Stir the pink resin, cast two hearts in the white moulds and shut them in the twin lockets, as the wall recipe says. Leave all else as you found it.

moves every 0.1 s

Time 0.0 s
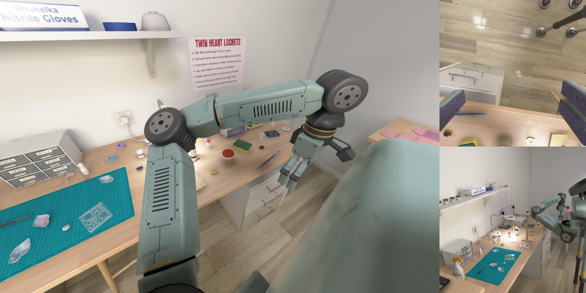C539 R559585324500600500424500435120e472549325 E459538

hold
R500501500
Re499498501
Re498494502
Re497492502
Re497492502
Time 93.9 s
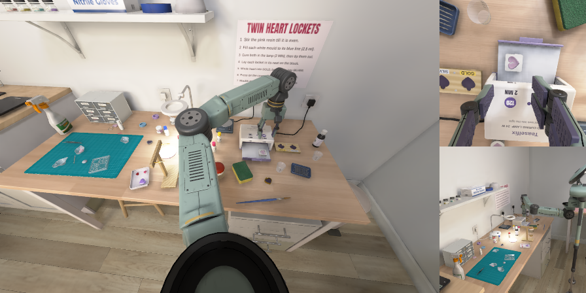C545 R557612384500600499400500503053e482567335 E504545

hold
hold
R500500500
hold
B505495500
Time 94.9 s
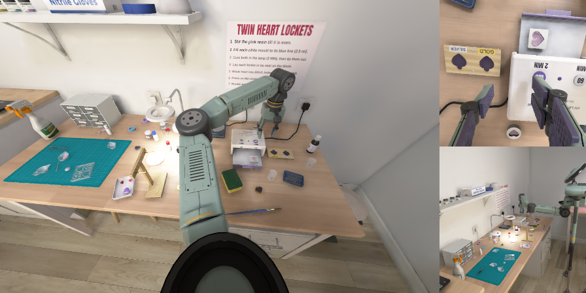C545 R557613385501600500400501503053e481567333 E504545

B539462500
B536464500
B531470499
B523477499
B514486500
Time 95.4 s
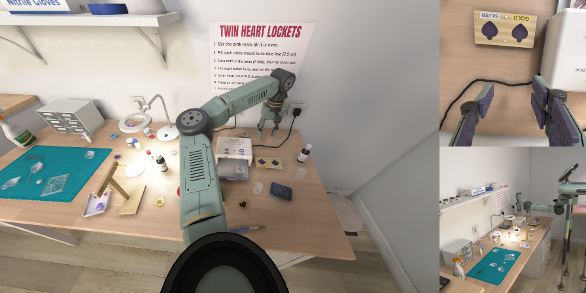C545 R557613385500600500400500503053e482567334 E504545

R499499499500500500500 B506494500
hold
hold
hold
hold
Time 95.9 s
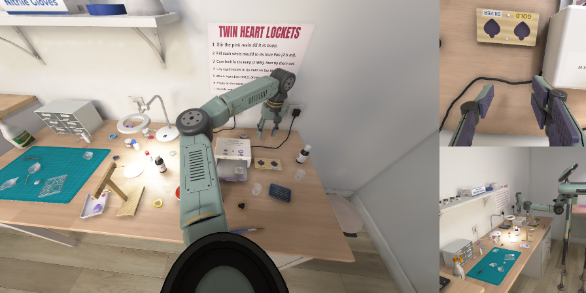C545 R557613385500600500400500503053e483567335 E504545

hold
R498501502
R491505512
R482510525
R472514538
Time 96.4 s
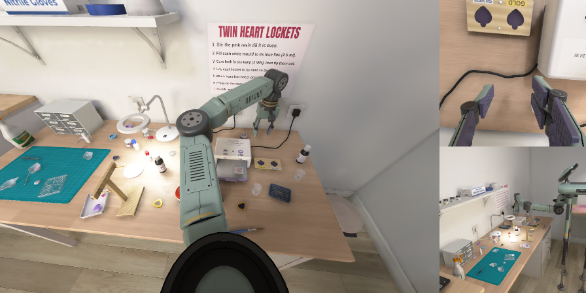C545 R552616392500600499400500503053e483568335 E504545

R466518546
R464522548
R468524544
R478528531
R489530515
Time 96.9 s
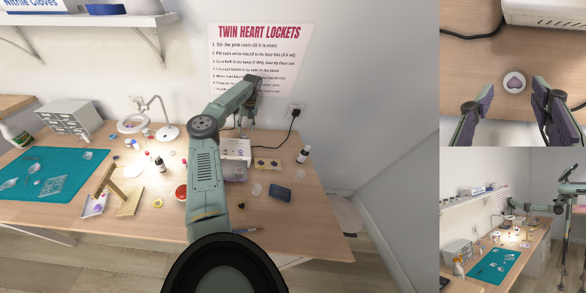C545 R537628413501600499400501503053e489573337 E504545

R497521504
hold
hold
hold
hold
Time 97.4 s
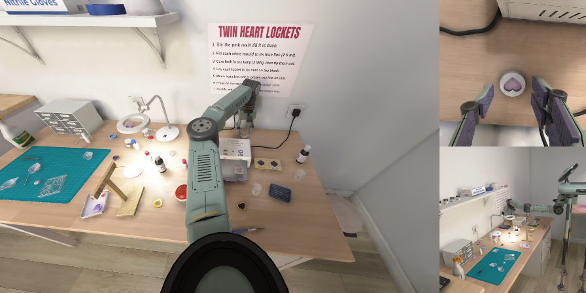C545 R537632413500600500400500503053e488576337 E504545

R501508500
R501516500
R500520500500499501500
R500516501
R500509500
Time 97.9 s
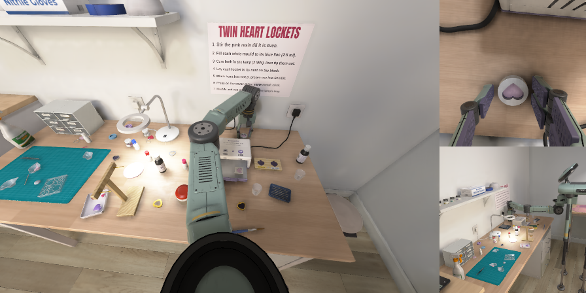C545 R537639413499600500400499502053e489579337 E504545

hold
hold
hold
hold
R500500500500500500485
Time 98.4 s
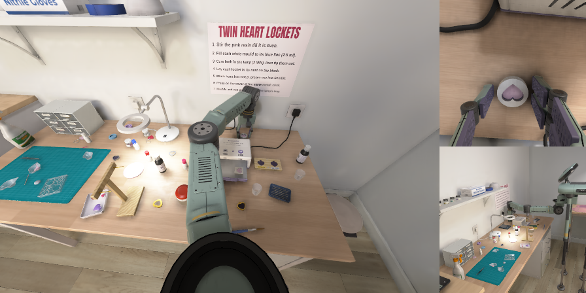C545 R537639413499600500400499502053e488579337 E504545

hold
hold
hold
hold
hold
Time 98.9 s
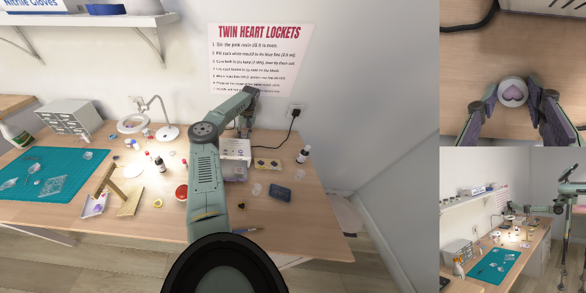C545 R537639413499600500400499502041e488579337 E504545

R501500500500500500496
hold
hold
hold
hold
